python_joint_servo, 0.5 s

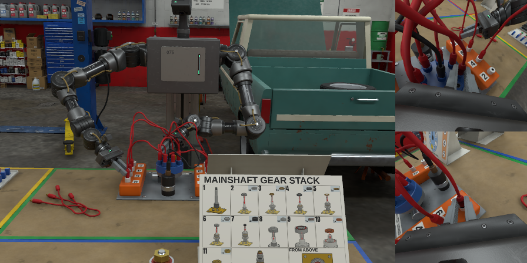R joints 64 52 -109 90 3 10 -116, 568 -233 100, 45 72 -53, 85 -52 0, 15. L joints 30 17 -86 114 21 -54 -149, 420 -92 134, 60 -62 -50, -72 -70 0, 15. Torso joints 923. Base. Camera 2130 -23 697, -96 5 -26, 4 100 2
right.servo_j([1.113, 0.907, -1.901, 1.572, 0.044, 0.181, -2.027])
right.gripper.move(0.015)
left.servo_j([0.528, 0.294, -1.502, 1.983, 0.368, -0.951, -2.607])
left.gripper.move(0.015)
torso.move(0.923)
base.move(0.000, 0.000, 0.000)

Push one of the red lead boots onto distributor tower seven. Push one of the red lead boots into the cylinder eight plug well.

right.servo_j([1.120, 0.921, -1.897, 1.597, 0.035, 0.172, -2.023])
right.gripper.move(0.000)
left.servo_j([0.529, 0.294, -1.503, 2.004, 0.374, -0.975, -2.616])
left.gripper.move(0.000)
